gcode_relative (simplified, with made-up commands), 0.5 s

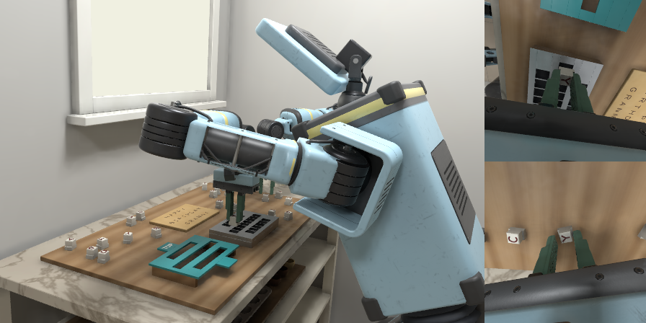R 462 -258 52, 0 0 -100, 93 38 0, 26. L 373 109 81, -1 -1 -100, 100 8 -1, 17. Base. Camera -176 1075 471, 47 -85 -21, -87 -49 5

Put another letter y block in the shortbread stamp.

T1 G91 G1 X0.7 Y-1.0 Z-11.9 A0.0 B0.0 C-0.2 S13.0
T2 G91 G1 X0.6 Y-1.2 Z-19.2 A0.0 B0.0 C0.0 S12.7
